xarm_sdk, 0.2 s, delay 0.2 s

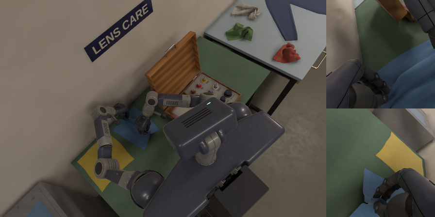R 448 45 51, 0 0 -100, -18 98 0, 0, tips 16 43 122, 23 56 124, 6 56 124, -10 43 56, -22 41 51. L 612 89 51, -1 0 -100, -23 97 0, 0, tips 15 -42 125, 24 -52 126, 6 -52 126, -10 -40 66, -21 -39 59. Base. Camera -81 170 1224, 43 -22 -87, -61 -78 -11
right.set_servo_cartesian([448.2, 44.7, 51.1, 180.0, -0.1, -169.6])
right.set_gripper_position(0)
right.move_thumb(15.8, 42.6, 122.1)
right.move_index(23.2, 56.4, 124.4)
right.move_middle(6.3, 55.6, 124.0)
right.move_ring(-9.7, 42.5, 56.0)
right.move_little(-22.1, 41.2, 50.8)
left.set_servo_cartesian([612.4, 88.7, 50.5, -179.9, -0.4, -166.5])
left.set_gripper_position(0)
left.move_thumb(15.4, -41.6, 124.9)
left.move_index(24.1, -52.3, 125.8)
left.move_middle(6.4, -51.6, 125.8)
left.move_ring(-9.9, -40.0, 65.9)
left.move_little(-21.3, -39.2, 59.0)
base.move(0.0, 0.0, 0.0)

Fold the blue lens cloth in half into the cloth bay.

right.set_servo_cartesian([448.3, 44.9, 55.3, 180.0, -0.1, -169.6])
right.move_thumb(16.4, 45.7, 121.1)
right.move_index(22.9, 54.2, 123.6)
right.move_middle(6.2, 54.3, 123.5)
right.move_ring(-9.9, 43.0, 56.6)
right.move_little(-21.8, 41.2, 50.8)
left.set_servo_cartesian([611.5, 88.5, 55.4, -179.9, -0.5, -166.5])
left.move_thumb(15.4, -46.5, 123.1)
left.move_index(23.3, -49.6, 124.9)
left.move_middle(6.2, -48.3, 124.3)
left.move_ring(-9.8, -40.4, 61.7)
left.move_little(-20.8, -39.2, 55.9)
base.move(0.0, -0.1, 0.0)
